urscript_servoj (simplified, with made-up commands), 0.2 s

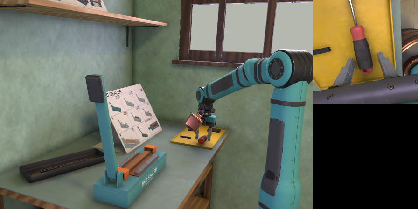R joints 31 -4 117 0 66 -136, 517 -275 832, 1 0 -100, -96 -27 -1, 52. Camera -184 1004 1305, 61 -77 -21, -78 -63 3
servoj([0.5422, -0.0631, 2.0477, 0.0011, 1.1457, -2.3823])
rq_move(133)

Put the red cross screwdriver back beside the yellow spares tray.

servoj([0.5422, -0.0846, 1.9901, 0.0010, 1.2242, -2.3821])
